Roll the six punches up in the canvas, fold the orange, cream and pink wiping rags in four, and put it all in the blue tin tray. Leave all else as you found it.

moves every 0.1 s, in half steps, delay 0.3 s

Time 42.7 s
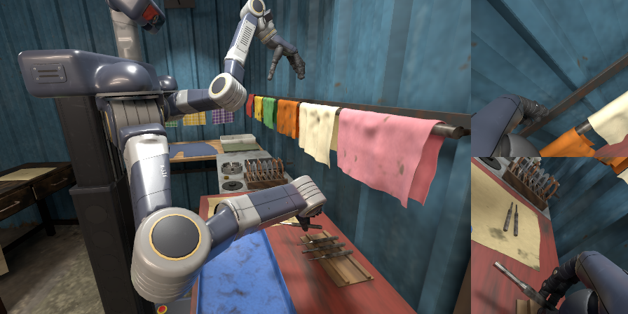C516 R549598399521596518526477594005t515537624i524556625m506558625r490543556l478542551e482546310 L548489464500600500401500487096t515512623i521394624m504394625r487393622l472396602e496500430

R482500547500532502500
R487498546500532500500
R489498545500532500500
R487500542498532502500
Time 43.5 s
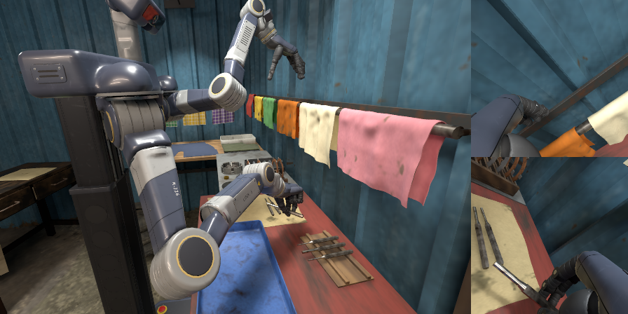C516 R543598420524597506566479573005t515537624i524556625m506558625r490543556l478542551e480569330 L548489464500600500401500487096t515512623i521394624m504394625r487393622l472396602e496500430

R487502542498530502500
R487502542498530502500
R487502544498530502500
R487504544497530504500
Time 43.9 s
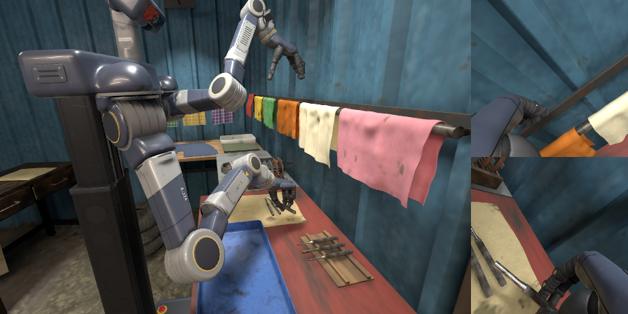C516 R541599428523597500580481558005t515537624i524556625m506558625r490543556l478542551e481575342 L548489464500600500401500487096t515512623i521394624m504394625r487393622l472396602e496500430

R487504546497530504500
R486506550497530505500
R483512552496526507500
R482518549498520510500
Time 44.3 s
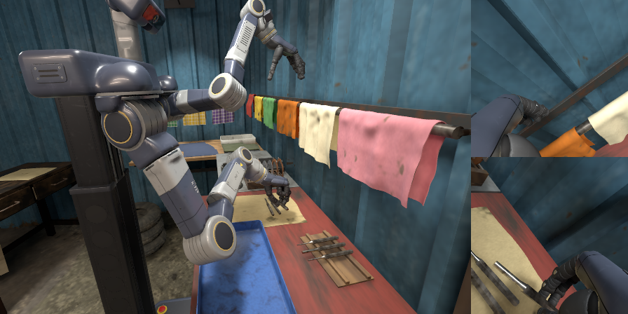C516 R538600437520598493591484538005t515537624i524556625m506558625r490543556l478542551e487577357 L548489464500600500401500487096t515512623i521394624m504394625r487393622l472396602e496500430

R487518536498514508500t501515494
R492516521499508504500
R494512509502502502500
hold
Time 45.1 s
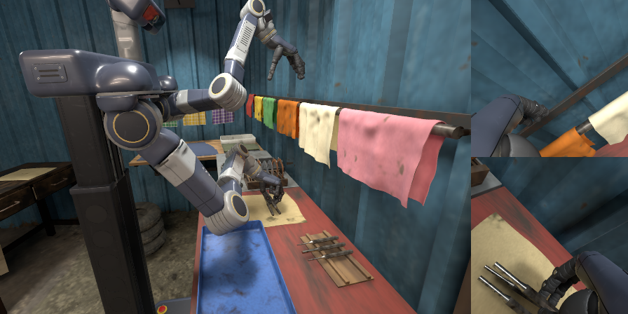C516 R534605450509599487598493516005t514537623i524556625m506558625r490543556l478542551e494573376 L548489464500600500401500487096t515512623i521394624m504394625r487393622l472396602e496500430

R498504500500498502500
R500510500499496504500
R500516500499496504500
R500516500499496504500e503498495
R498510500
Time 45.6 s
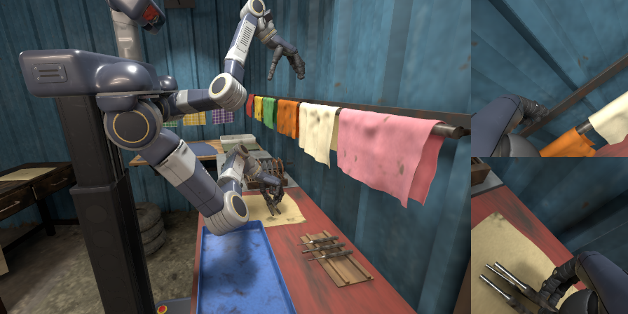C516 R534607450508599487598494517005t514537623i524556625m506558625r490543556l478542551e494573376 L548489464500600500401500487096t515512623i521394624m504394625r487393622l472396602e496500430

R500504500
hold
hold
hold
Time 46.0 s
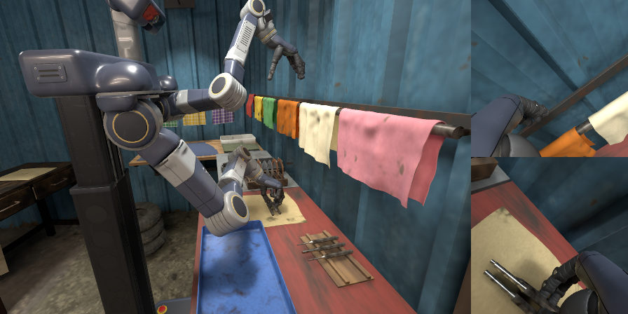C516 R534609450506599487598496519005t514537623i524556625m506558625r490543556l478542551e494573375 L548489464500600500401500487096t515512623i521394624m504394625r487393622l472396602e496500430

hold
hold
R498502498t501507498i499496499m500496498
Rt500501500i500500501m500499500
Rt500499500i500502500m500502500
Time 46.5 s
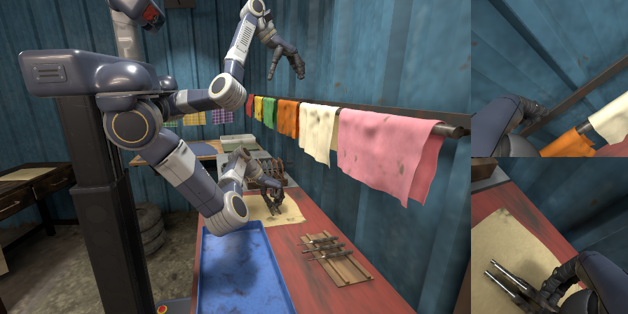C516 R534609451506599487598496519005t514537623i524556625m506558625r490543556l478542551e494573375 L548489464500600500401500487096t515512623i521394624m504394625r487393622l472396602e496500430

Rt500497500i500502499m500503500
Rt500497500i500502499
hold
Rt500497500i500501500m500501500
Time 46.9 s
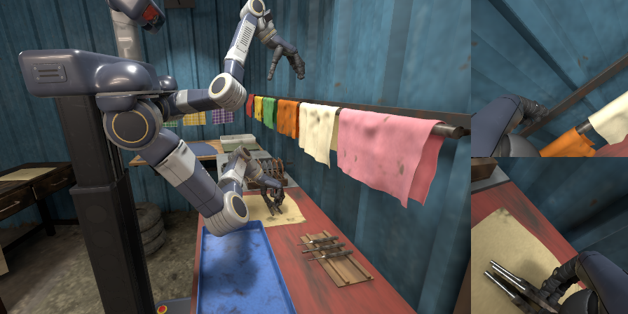C516 R534609450506599487598496519008t513536623i524558626m506560625r490543556l478542551e494573375 L548489464500600500401500487096t515512623i521394624m504394625r487393622l472396602e496500430

hold
hold
Rt500498501
hold
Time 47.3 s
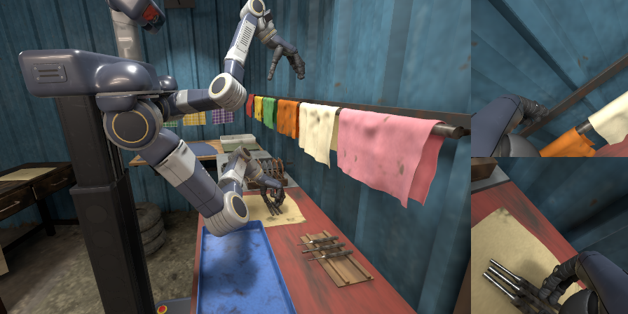C516 R534609450506599487598496519011t513534623i524559625m506562625r490543556l478542551e494573375 L548489464500600500401500487096t515512623i521394624m504394625r487393622l472396602e496500430

hold
Rt501500500i500501500
hold
R498492500
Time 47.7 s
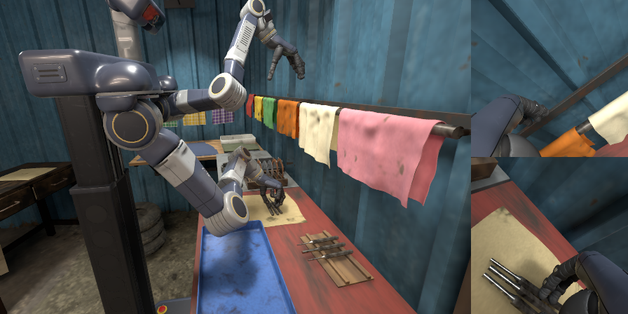C516 R534609450506599487598496519014t513532624i524559625m506562625r490543556l478542551e494573375 L548489464500600500401500487096t515512623i521394624m504394625r487393622l472396602e496500430

R498482500i500501501
R499466494500496498500i500502500r500499502l500499501
R501456484501490494500t501499500i500503500m500501500r500498504l500499503
R503460474500486490500l501498506
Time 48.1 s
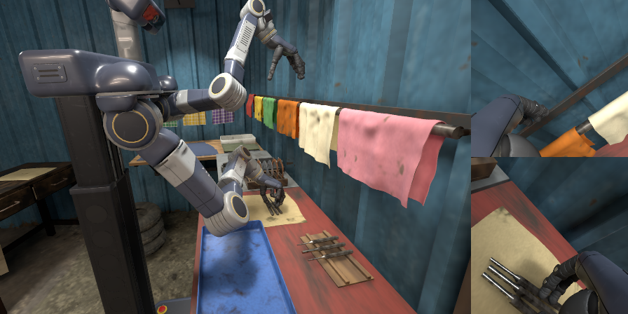C516 R534608450506599487598496519014t514532624i524560625m506562625r490543556l478542551e494573375 L548489464500600500401500487096t515512623i521394624m504394625r487393622l472396602e496500430

R504470470501484486500t501499501m500501500r500499506
R503480474500486488500l500499502
R501488484502490492500r500500504l500500502
R499494494r500500502e501498486
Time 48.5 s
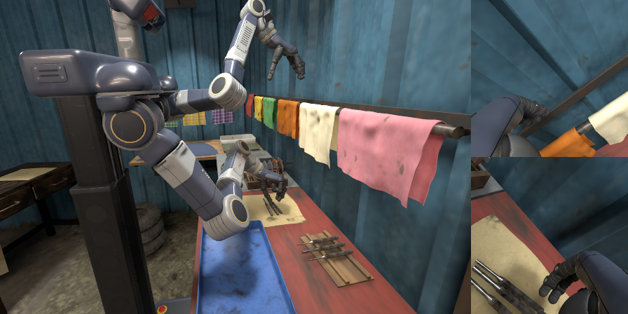C516 R535600446513598488596491527017t515531624i524563625m506563625r490541560l478540555e494573371 L548489464500600500401500488096t515512623i521394624m504394625r487393622l472396602e496500430

R498498498r500500502
Rr500500502l500500502
hold
hold
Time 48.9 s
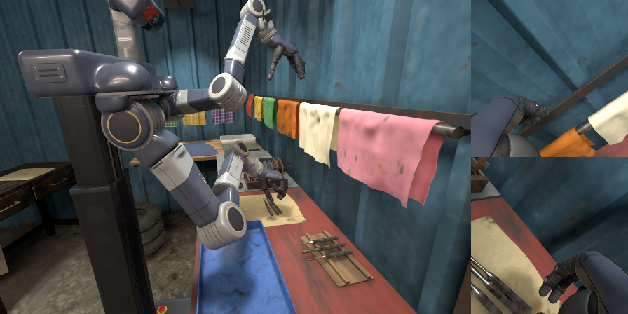C516 R536598443518598490594486532017t515531625i524563625m506563625r490541564l478539557e492574365 L548489464500600500401500488096t515512623i521394624m504394625r487393622l472396602e496500430

R498498498500498500500l501500501
R500498492500494500500
R502500482500486498500
R504500472501480496500
R505500464503476496500
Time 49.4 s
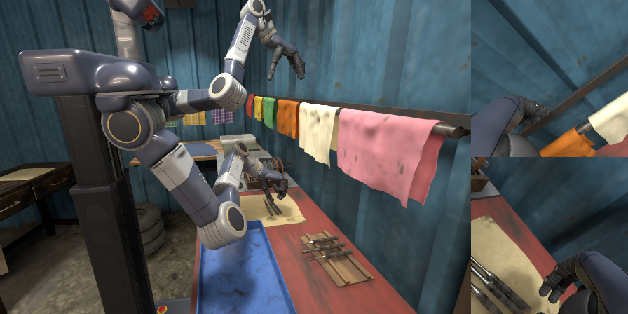C516 R536598443518598490593486533017t515531625i524563625m506563625r490541566l478539559e492574364 L548489464500600500401500487096t515512623i521394624m504394625r487393622l472396602e496500430

R506498460503472496500
R508498459503468496500e466502436
R510500459503468496500e472494435
R511500457503470496500e477486434
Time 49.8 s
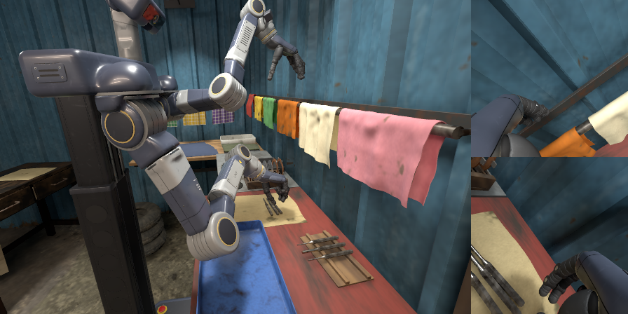C516 R537598437521598494588484545017t515531625i524563625m506563625r490541566l479539560e486577355 L548489464500600500401500488096t515512623i521394624m504394625r487393622l472396602e496500430

R511498457503470496500
R511498457501468496500
R511498457501468496500
R511500457503470496500
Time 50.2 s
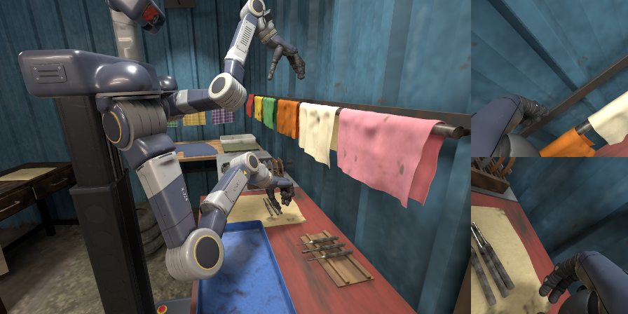C516 R540598429525597501574480564017t515531625i524563625m506563625r490541566l479539560e479576341 L548489464500600500401500487096t515512623i521394624m504394625r487393622l472396602e496500430

R511500457503470496500
R513500458502468498500
R513500456502468498500
R515500454502470500500e528408451
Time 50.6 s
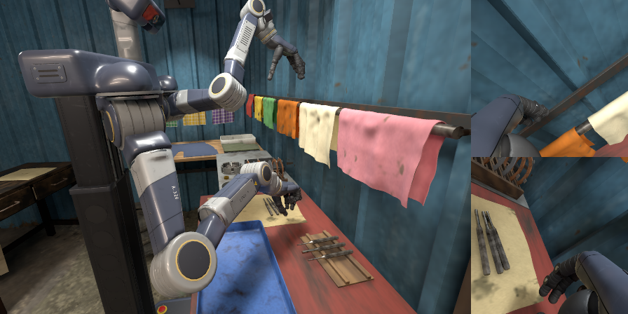C516 R543598419526596509556477580017t515531625i524563625m506563625r490541566l479539560e478567326 L548489464500600500401500488096t515512623i521394624m504394625r487393622l472396602e496500430

R517500455502470500500e514440470
R522500453500470500500e498482487
R524498452500468500500e492510500
R526500450502468500500e498518510
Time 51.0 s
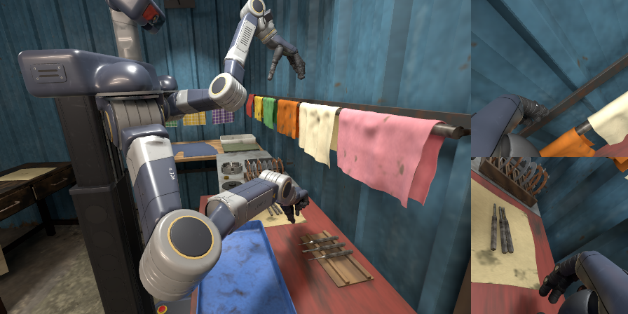C516 R546598409525595516536475590017t515531625i524563625m506563625r490541566l479539560e483548312 L548489463500600500401500487096t515512623i521394624m504394625r487393622l472396602e496500430

R529504449502468500500e511514515
R533506448500468502500
R539508447500468502500
R543512448499468504500
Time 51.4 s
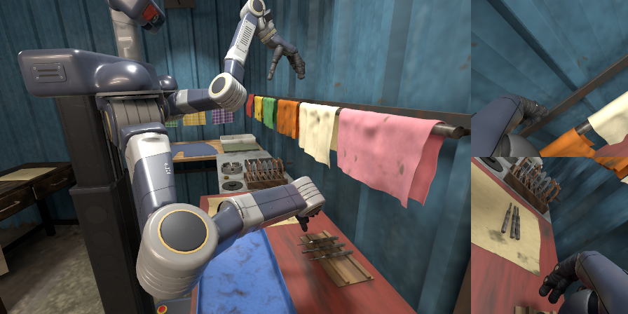C516 R553599396520595523512474596017t515531625i524563625m506563625r490541566l479539560e483548312 L548489464500600500401500488096t515512623i521394624m504394625r487393622l472396602e496500430

R546516446499468504500
R543526458500474502500
R536538475500484502500
R523536488498492502500
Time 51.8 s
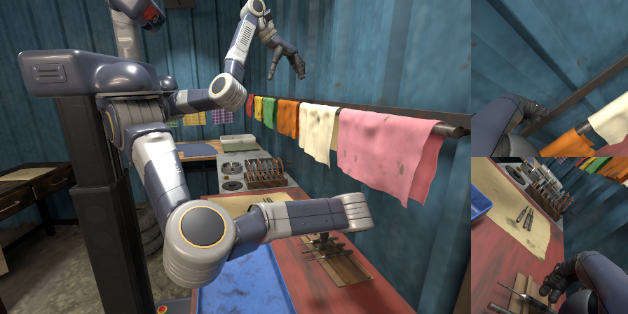C516 R562601385512595527489474596017t515531625i524563625m506563625r490541566l479539560e494547319 L548489464500600500401500487096t515512623i521394624m504394625r487393622l472396602e496500430

R509528498
R500516500
Rt500499500e505496503
hold
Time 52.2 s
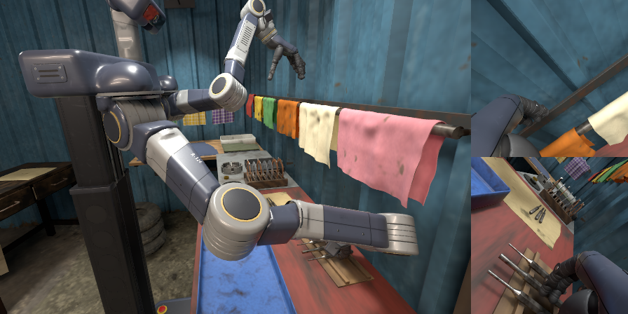C516 R568608380507595529479473594017t515531625i524563625m506563625r490541566l479539560e502547327 L549489464500600500401500487096t515512623i521394624m504394625r487393622l472396602e496500430

Rt501497500
Rt501499500i500499500m500498500
Rt501503500i500496500m500495500
Rt500502501
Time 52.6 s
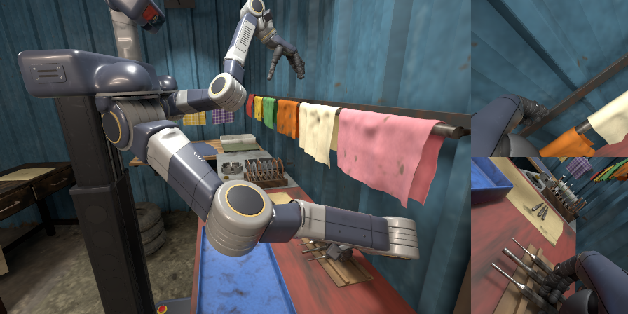C516 R569609379508596528478474594016t514532624i524563625m506563625r490541566l479539560e502546328 L548489463500600500401500488096t515512623i521394624m504394625r487393622l472396602e496500430

Rt500502501i500496500m500495500
Rt500503501i500495500m500495500
Rt501499500m500500499
Rm500501499
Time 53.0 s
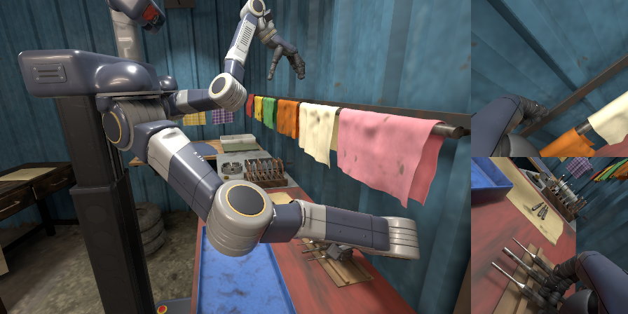C516 R569609379508596528478474594011t515534624i524560625m506559625r490541566l479539560e502546328 L548489464500600500401500487096t515512623i521394624m504394625r487393622l472396602e496500430

Rt501507498i499498499m500496498r500500499l500500499
Rt502514496i498495498m500492498r500500497l500500498
Rt502519494i498493497m499490497l500500497
Rt502517494m499491496r500500497
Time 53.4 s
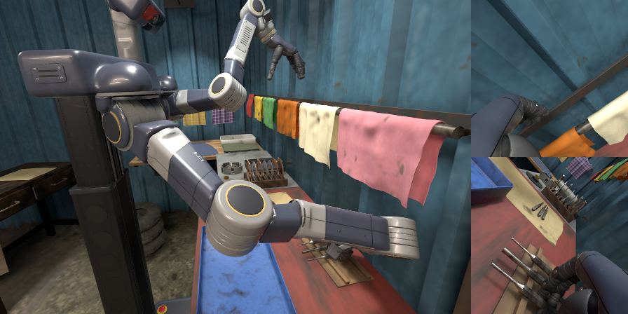C516 R569609379508596528478474594009t515534624i524557626m506558625r490541566l479539560e502546328 L548489464500600500401500487096t515512623i521394624m504394625r487393622l472396602e496500430

Ri499492497r500500497l501501497
Rr500500497
Rm500491496r500500497l501501498
Rr500500497l500500498
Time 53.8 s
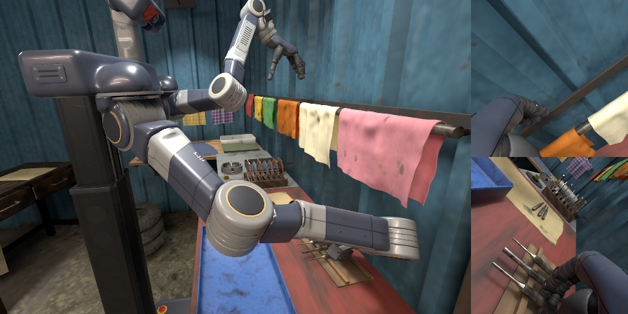C516 R569609379508596528478474594005t514537624i523557625m506557625r490541563l479539557e502546328 L548489464500600500401500487096t515512623i521394624m504394625r487393622l472396602e496500430

hold
R498494502r500501497l500500498
R496486501
R487470505500504500500
R473456513500508498500r499501499l500501499
R460458527498516498500e455498452
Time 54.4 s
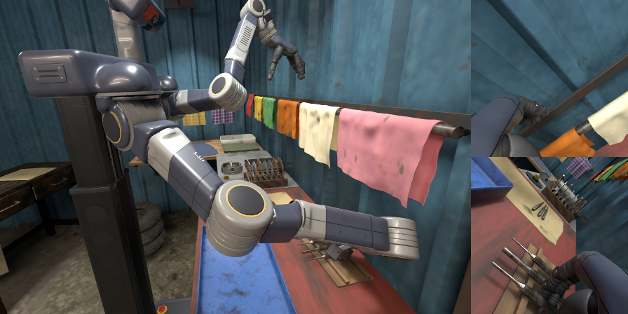C516 R569609379507596528478474594005t515537624i524557625m507557625r490541558l479540553e502546327 L548489464500600500401500487096t515512623i521394624m504394625r487393622l472396602e496500430

R450468545498524498500e446504452
R446478556498528498500e447510461
R449482559500530498500e453508470
R456486558500532500500
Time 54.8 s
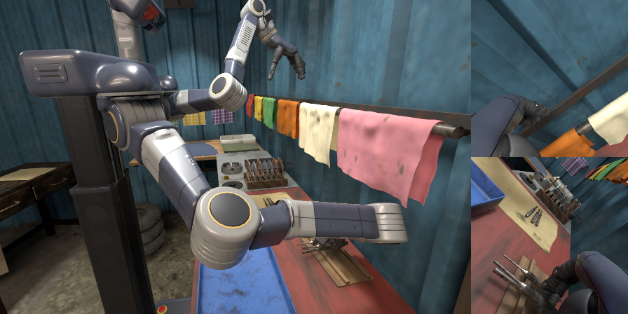C516 R564602382510596527485475595005t515537624i524557625m507557625r490542557l478541552e495546320 L548489464500600500401500487096t515512623i521394624m504394625r487393622l472396602e496500430

R460488557500530500500
R466492556500530500500i498493497m499490495r500501499l500501499
R473494554500530500500e512470490
R476496550498530500500e527458495
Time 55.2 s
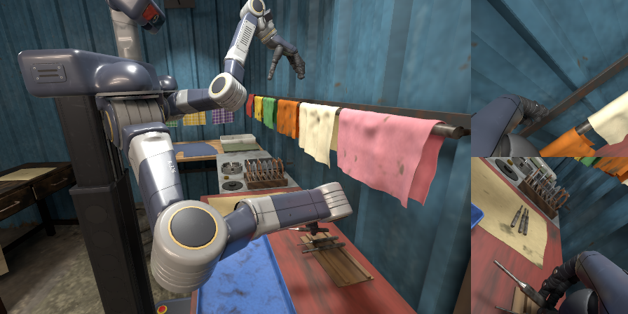C516 R554599394517596523506476597005t515537624i524557625m507557625r490542556l478541551e485547312 L548489464500600500401500487096t515512623i521394624m504394625r487393622l472396602e496500430

R478498547500530500500e523482507
R480498547502530500500e504534521
R485500544500532502500
R488498540498532502500t501515495
